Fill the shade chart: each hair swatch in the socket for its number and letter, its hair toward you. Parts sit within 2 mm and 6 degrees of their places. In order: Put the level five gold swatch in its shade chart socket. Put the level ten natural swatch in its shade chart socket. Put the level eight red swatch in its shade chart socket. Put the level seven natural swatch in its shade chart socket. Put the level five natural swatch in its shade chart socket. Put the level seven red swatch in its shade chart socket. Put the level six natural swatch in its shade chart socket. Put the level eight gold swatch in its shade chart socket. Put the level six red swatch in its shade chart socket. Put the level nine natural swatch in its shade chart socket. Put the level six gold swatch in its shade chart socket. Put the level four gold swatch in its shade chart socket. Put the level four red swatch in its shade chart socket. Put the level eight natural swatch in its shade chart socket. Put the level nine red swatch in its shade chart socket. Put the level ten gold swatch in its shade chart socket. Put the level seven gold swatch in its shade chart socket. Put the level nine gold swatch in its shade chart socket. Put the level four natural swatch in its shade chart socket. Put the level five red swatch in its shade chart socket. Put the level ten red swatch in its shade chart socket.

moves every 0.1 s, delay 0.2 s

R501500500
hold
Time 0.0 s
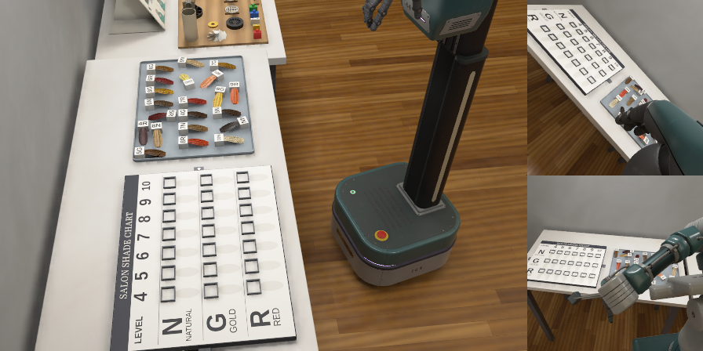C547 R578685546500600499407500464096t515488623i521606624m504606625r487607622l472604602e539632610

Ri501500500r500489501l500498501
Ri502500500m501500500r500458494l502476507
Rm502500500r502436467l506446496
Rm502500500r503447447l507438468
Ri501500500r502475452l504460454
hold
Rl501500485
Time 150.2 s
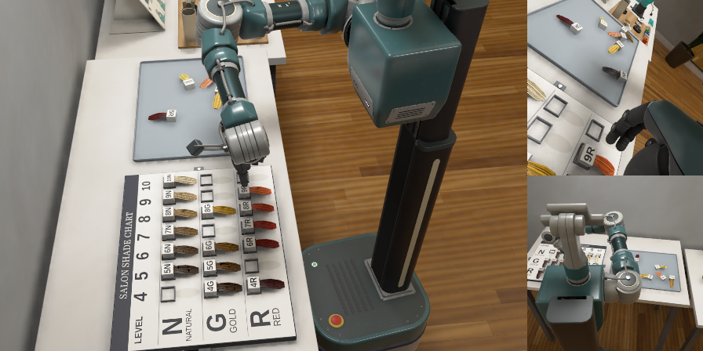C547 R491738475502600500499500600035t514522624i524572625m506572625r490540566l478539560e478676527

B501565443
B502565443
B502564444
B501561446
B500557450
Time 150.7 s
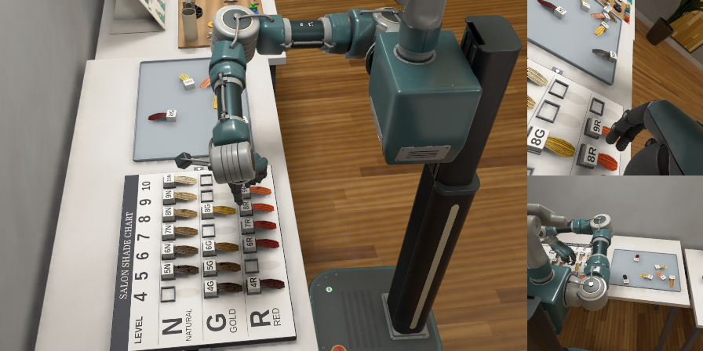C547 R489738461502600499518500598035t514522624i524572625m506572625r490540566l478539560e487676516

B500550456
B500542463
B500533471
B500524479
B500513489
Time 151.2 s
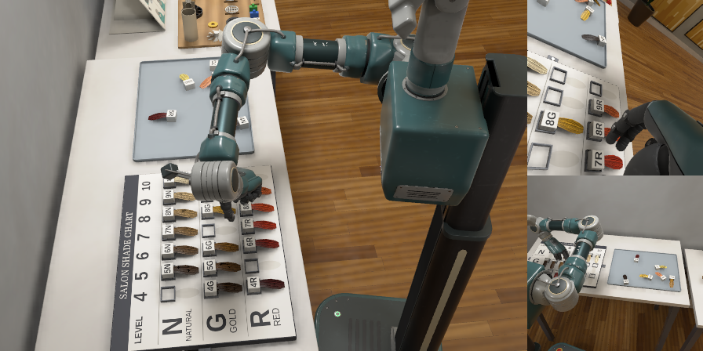C547 R486738450502600499534500594035t514522624i524572625m506572625r490540566l478539560e493676504

hold
hold
hold
hold
hold
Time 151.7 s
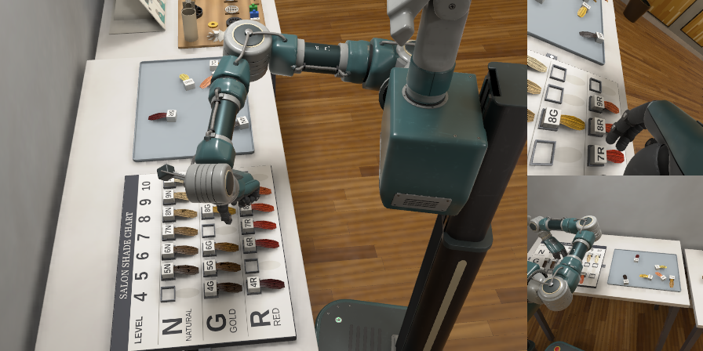C547 R485738449502600499536500593035t514522624i524572625m506572625r490540566l478539560e494676502

B500500500
R499500501500502501500
R495499505499506502500
R488498510499512505500
R481497516499520508500e502495518
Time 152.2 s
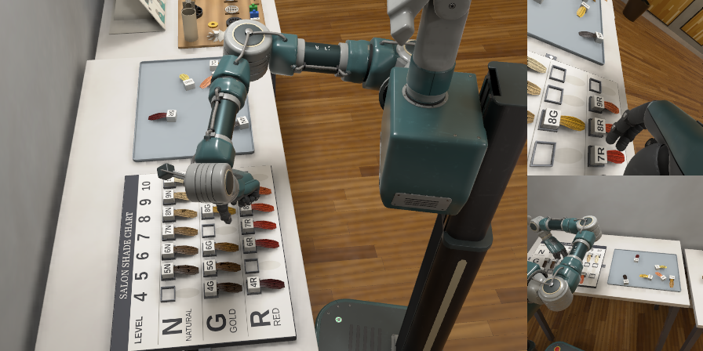C547 R484738450501600499538501592035t514522624i524572625m506572625r490540566l478539560e494676502

R475496523498528511500e503493524
R469493530497535513500e505492531
R464491538497541515500e507492536
R460489547497548516500e510491540
R459487555497554516500e513490543
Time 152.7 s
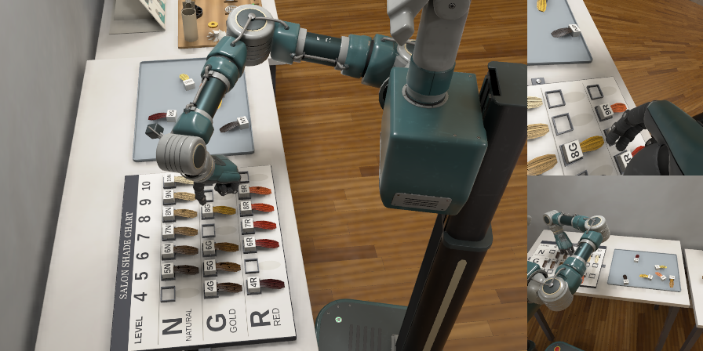C547 R471736461483599499574513566035t514522624i524572625m506572625r490540566l478539560e495673512

R460484563497558516500e518490547
R462482570497562515500e521491547
R466480577496566514500e525495549
R470479582494568513500e529496549
R476477585492568512500e533497548
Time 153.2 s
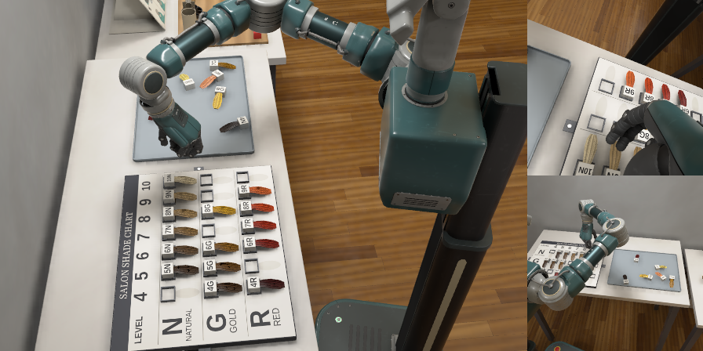C547 R450728493467592521589538474035t514522624i524572625m506572625r490540566l478539560e503668535

R482477587491568510500e536497544
R489477587489567508500e537498540
R495479586487564507500e539501537
R500480583486559507500e538503533
R505482578485554506500e536503528
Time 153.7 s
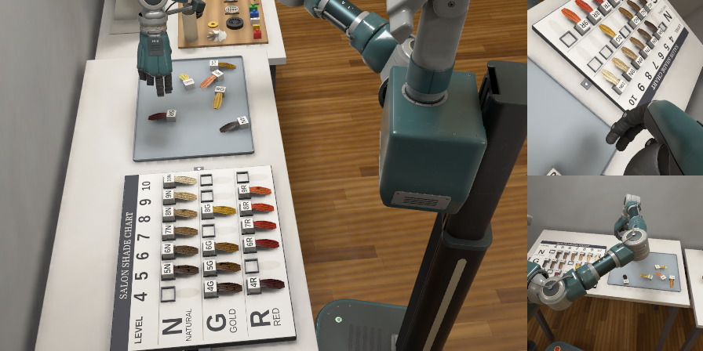C547 R441717539489593534500535406035t514522624i524572625m506572625r490540566l478539560e520666558

R508483571485549506500e533505524
R511486563486543505500e529506520
R511488553487535504500e524505514
R511491543489528503500
R509494531492520503500
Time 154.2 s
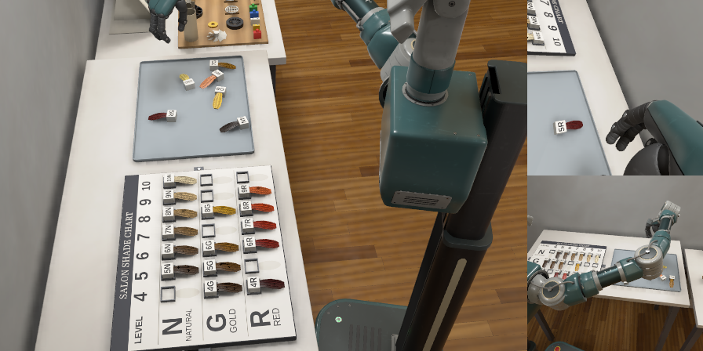C547 R444709576501599511423508437035t514522624i524572625m506572625r490540566l478539560e539668572

R507496519495513502500
R504497507
hold
hold
hold
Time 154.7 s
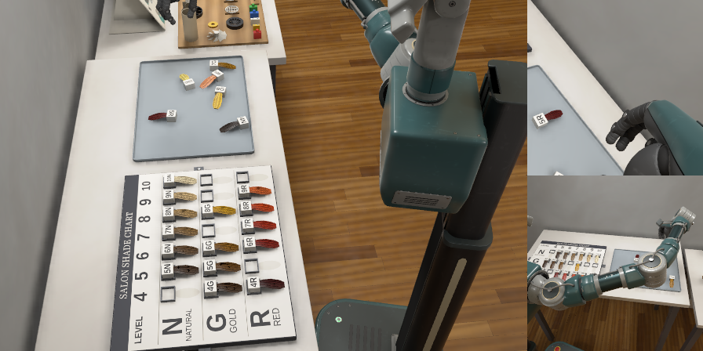C547 R447707588499600499409499459035t514522624i524572625m506572625r490540566l478539560e546670576

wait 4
R501499497
hold
hold
hold
R502500499
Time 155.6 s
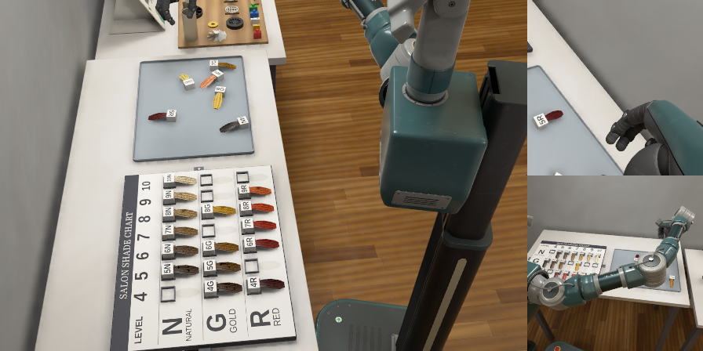C547 R447707587499600499409499458035t514522624i524572625m506572625r490540566l478539560e546669576

R502504499e499505499
R501511499e498512499
R501519498e498519500
R501524498e499522500
R501523499e499522499
R502521499e498522499
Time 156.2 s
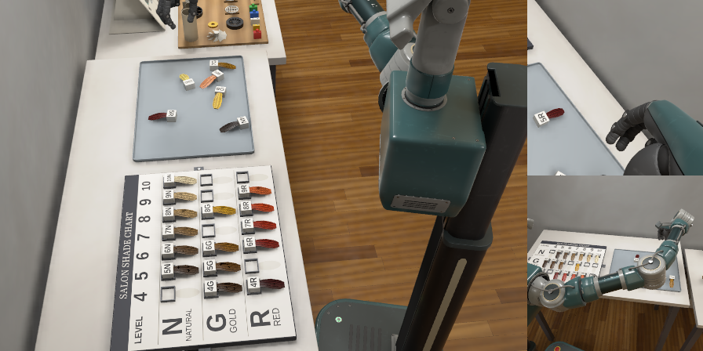C547 R447711587499600499409499458035t514522624i524572625m506572625r490540566l478539560e546673576

R501520498e498523499
R501519498e498522499
R501518498e498521499
R502518499e499521499
R502520499e499522499
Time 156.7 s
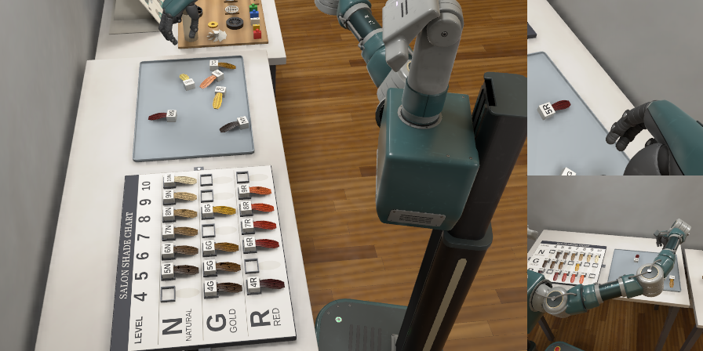C547 R447723587499600499409499458035t514522624i524572625m506572625r490540566l478539560e546684576

R501521499e498523499
R501520498e498522499
R501518498e498521499
R501513498e498518498
Re497511498
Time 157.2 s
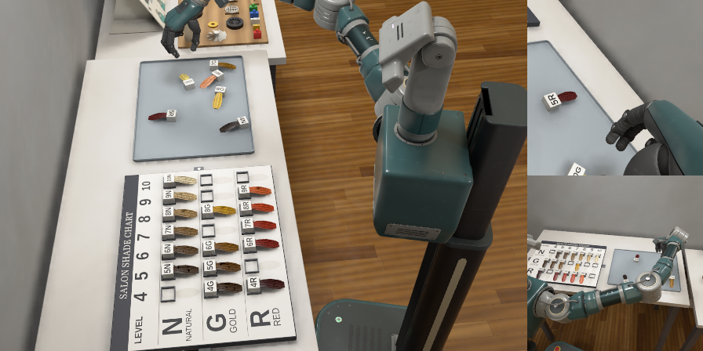C547 R447734587499600499409499458035t514522624i524572625m506572625r490540566l478539560e546695576

hold
hold
hold
hold
R502507500
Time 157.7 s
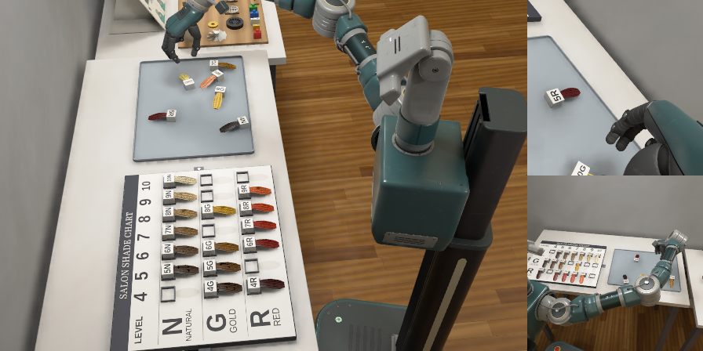C547 R447737587499600499409499458035t514522624i524572625m506572625r490540566l478539560e546699576

R502513500
R502522500500501501500
R502525499
R502524499
R501518498
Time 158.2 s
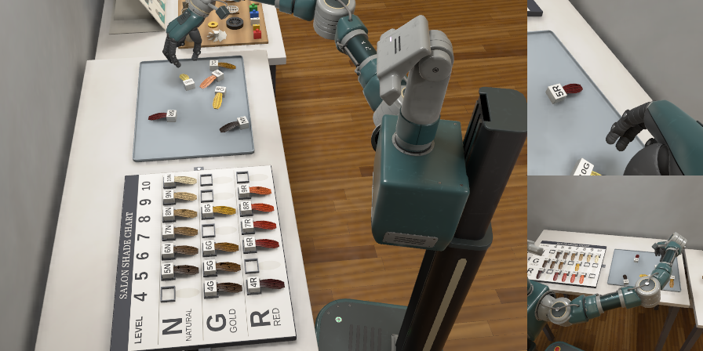C547 R447742588499600499409499458035t514522624i524572625m506572625r490540566l478539560e547701576

R501509498
R501503499
hold
hold
R501508498500499500500
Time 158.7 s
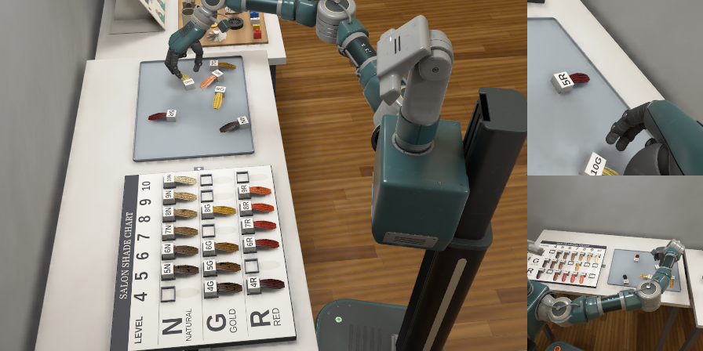C547 R447750588498600499409498459035t514522624i524572625m506572625r490540566l478539560e548705577

R500517498
R501522499500499500500
R501520499t501502500i500498500m500497500e497506500
R502514498t501504500i500496500m500495500
R501508498i500496500m500495500
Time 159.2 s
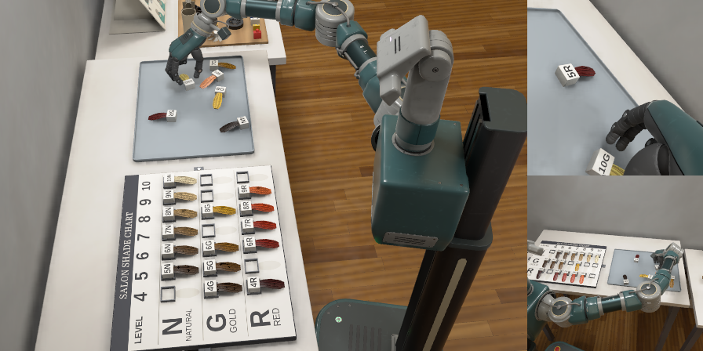C547 R447757588498600499409498458035t514522624i524572625m506572625r490540566l478539560e547707578

Rt500504500i500496500m500495500
Rt500503500i500496500m500495500
Rt500500501i500496500m500499500
Ri500501500m500499499
Rt500506499i500499500m500497499l501501499
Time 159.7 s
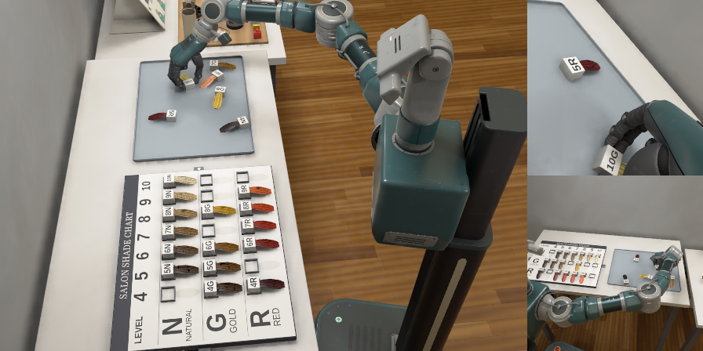C547 R447760588498600499409498458026t515526624i524567625m506566626r490540566l478539560e547708578

Rt501512497i499497499m500494498r500500497l501501497
Rt501515495i499493498m500493497
Rt501513496r500500497
Rt501514496i499492498m499491497r500500497l500500498
Rl500500498
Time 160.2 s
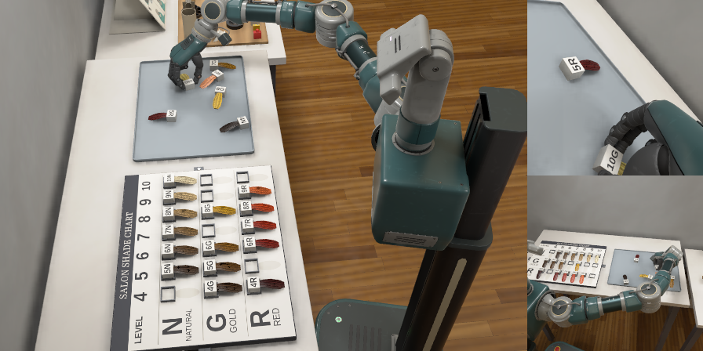C547 R447760588498600499409498458023t516527624i523566625m507566625r490540563l479540557e547708578

Rr500500497l500500498
R501498499r500500497l501501498
R501492499
R501484498m500493498r500501497l500501498
R502474492501503500500
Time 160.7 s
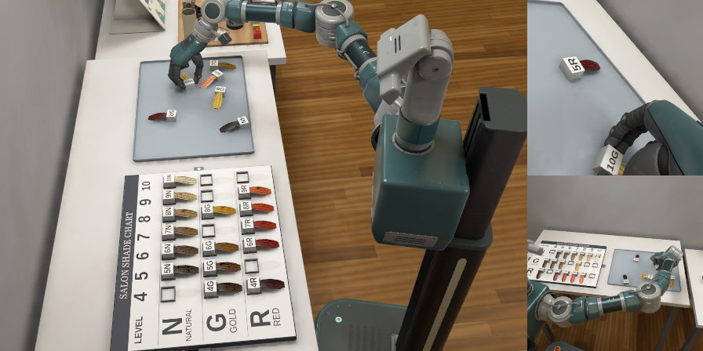C547 R447760588498600499409498458023t516527624i523566625m506565625r490540559l479540554e547708578

R504468484501508499500
R507472469501517499500t500515496r500501499l500501498e520483504
R510481456500525499500
R512491448500529500500
R511496447500530500500m500492497r499501499
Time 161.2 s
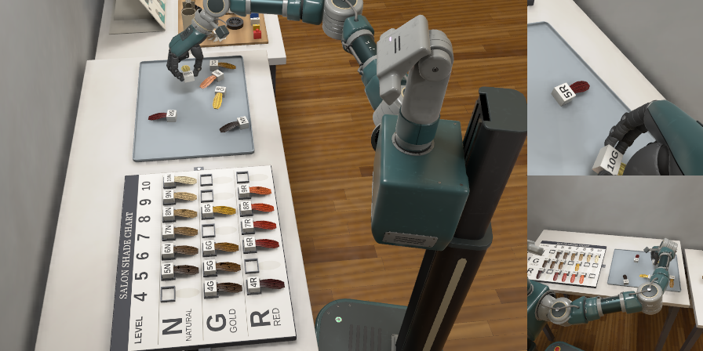C547 R449748579499600500404500473023t515527624i523566625m506565626r490541557l478541552e552703579

R511499445500531500500e501493499
R511499444500532500500
R511498444500533501500
R511498444500533501500
R512498443500534500500e462475478
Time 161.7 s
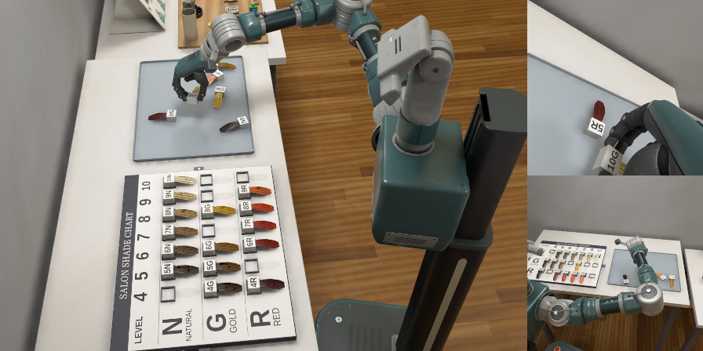C547 R454747552500600500403499526023t515527624i523565625m507565626r490542556l478542551e557697579

R512499443499534500500e456473470
R512499443500533500500e452474463
R512499444500533500500e451478457
R512499443499533500500e452478450
R512499443499533500500e455480445
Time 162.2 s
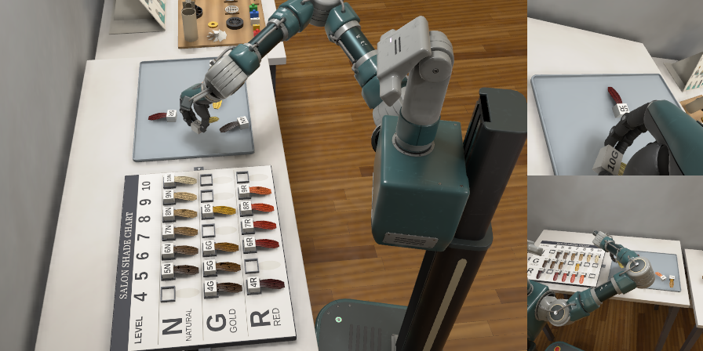C547 R460746524499600500433499574023t515527624i523565625m507565626r490542556l478542551e537685567

R511501445499532500500e459487445
R511506448500530500500e464493446
R509512460499523499500e474498458
R506516476499514500500
R503513491499507500500
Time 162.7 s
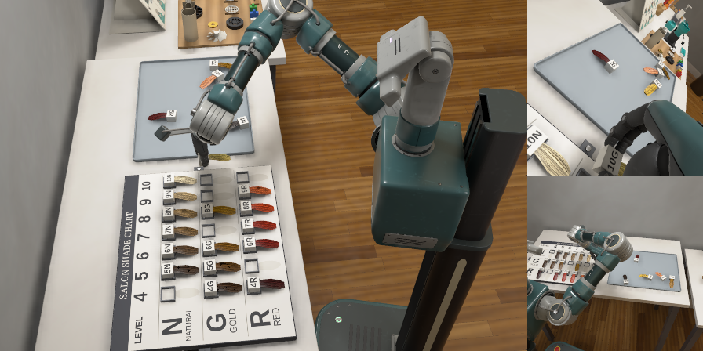C547 R465748497499600500482499598023t515527624i523565625m507565626r490542556l478542551e515676540

R501507497
hold
hold
hold
hold
hold
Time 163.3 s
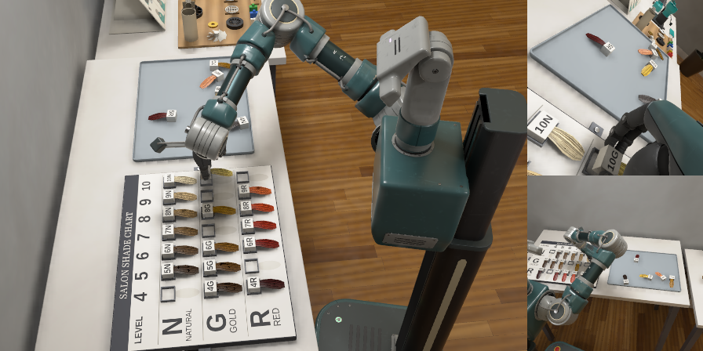C547 R466753493499600499491501600023t515527624i523565625m507565626r490542556l478542551e511678533

R500500500
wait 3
R501503499502499499500
R500507499503499497500
R500509499
R501509499
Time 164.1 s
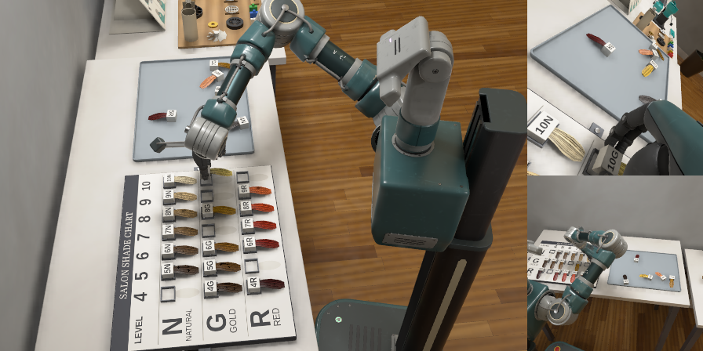C547 R466753493499600500490500600023t515527624i523565625m507565626r490542556l478542551e510678533

R501508499t501514497i500494499r500501500
R501506499t501511498i500495499m499494498
R501504499t500504499i500498499m500498499
R501503499t500500499i499501500m500501500r500499500
Rt500499500i499502500
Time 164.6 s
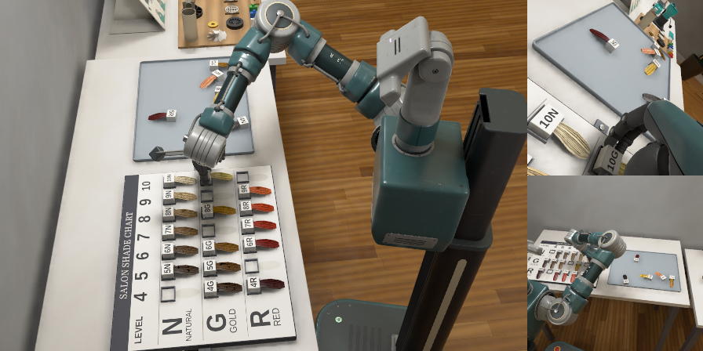C547 R466757493502600502490499599023t515527624i524565625m506565626r490543556l478542551e508680532

Rt500499500i500502500m500502500
Rt500498500i500503500m500503500
Rt500496500i500504500m500504500
Ri500503500
Rt500499500m500504500r500499502l500499502
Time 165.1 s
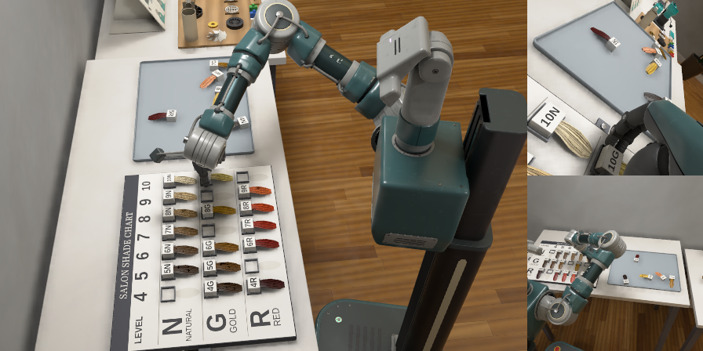C547 R466758493502600502490499599029t515524624i523568625m506568626r490542556l478542551e508681532

R501495499m500502500r500499503l500499503
R501488499i500501500r500499507l501498506
R501480505l501499503
R500474516
R500475531t500499500r500500502l500500502e519488523
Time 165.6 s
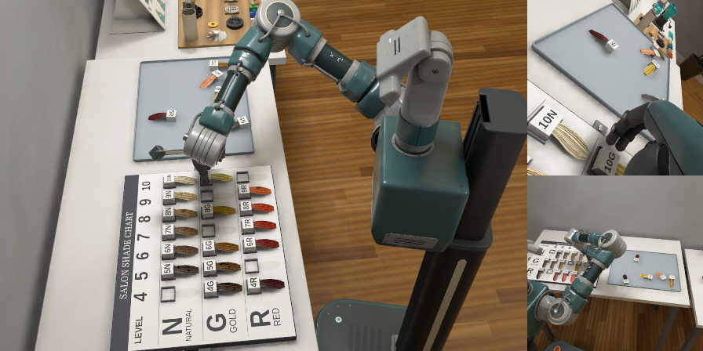C547 R466756493502600502490499599034t515522624i523571625m506572626r490540561l478540555e509680532

R500484546r500500502e524493532
R500493555500501501500r500500502e526500537
R499498558r500500502l500500502
R499499557500501500500
R500499557500501500500
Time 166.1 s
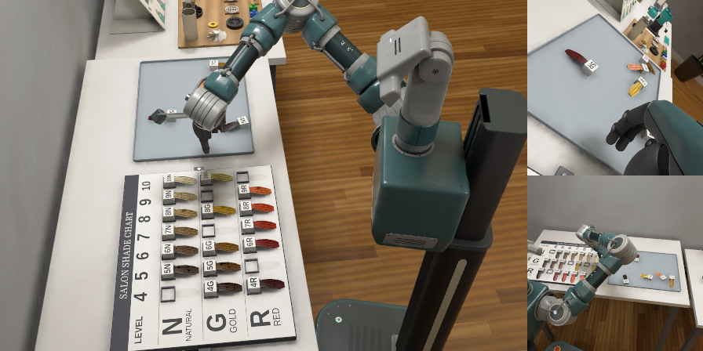C547 R466747514501600501490499600035t515522624i523572625m506572626r490540565l478540558e519676545

R500499558e527509530
R500499558501501501500l501499501e527508527
R499500557501502501500e526509524
R499500557500502501500e525511522
R499500557e523518522
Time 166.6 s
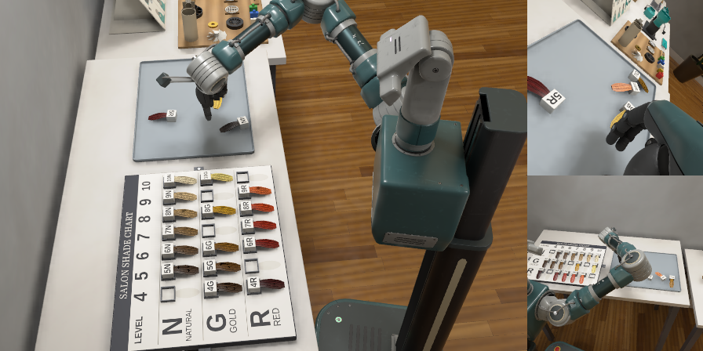C547 R465747544500600501492499600035t515522624i523572625m506572626r490540566l479539559e533680562

R500499557500501501500e522523522
R500499558
R499499558501501501500e516520515
R499499557501501501500
R500500557
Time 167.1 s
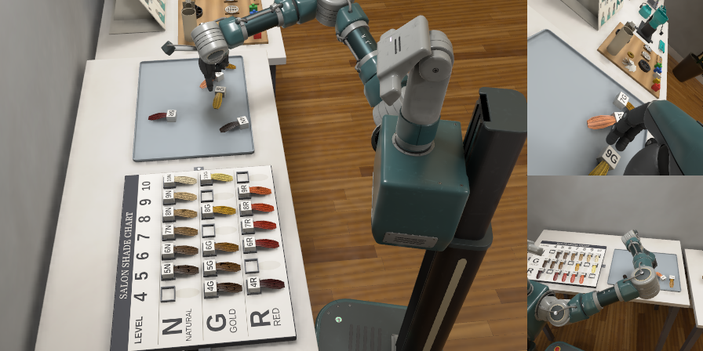C547 R464747574500600500494500600035t515522624i523572625m506572626r490540566l479539560e545689572

R499499556500501501500e507516507
R499499555
R500502546500501501500
R500507531501501501500
R500508515
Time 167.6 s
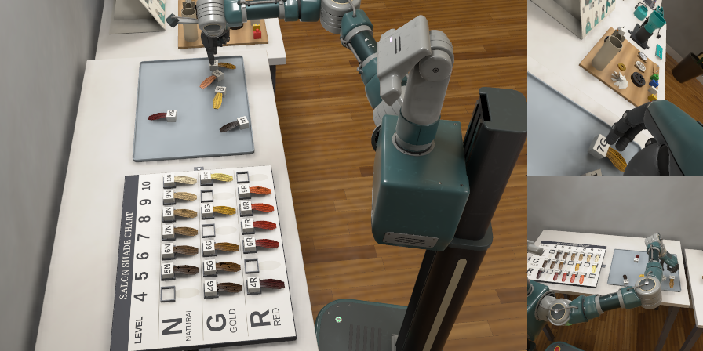C547 R464747604499600500496500600035t515522624i523572625m506572626r490540566l479539560e550697577

R500504505
R501500500
hold
hold
hold
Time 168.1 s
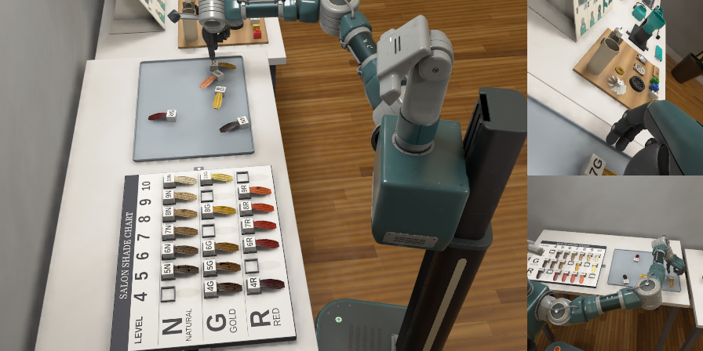C547 R464750610498600500496500600035t515522624i523572625m506572626r490540566l479539560e550699577

hold
R501499498
hold
R501499498
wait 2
R501508499
R501516499
R502521499500501500500
R501519499t500502500i501498500m500496499
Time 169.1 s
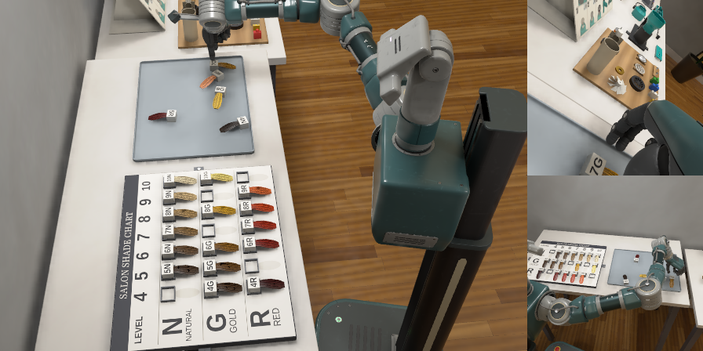C547 R464751610498600500497500600035t515522624i523572625m506572626r490540566l479539560e550699577

R501514498t500504500i501496500m500494499
R501508498
R501503499t500504500i500495500m500495500
Rt500503500i500495500m500496500
Rt500499500m500501500
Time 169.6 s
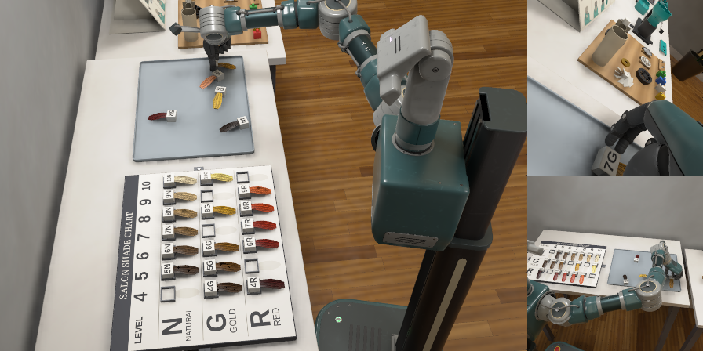C547 R464759610498600500498500600028t515525624i524568625m506567625r490540566l479539560e549702578

Ri500495500
Rt501505499i499499499m500498499
Rt501512498i499497499m500494499r500500497l500500498
R501499498t502517496i499495498m499492498l501500497
Rt501515496r500500497
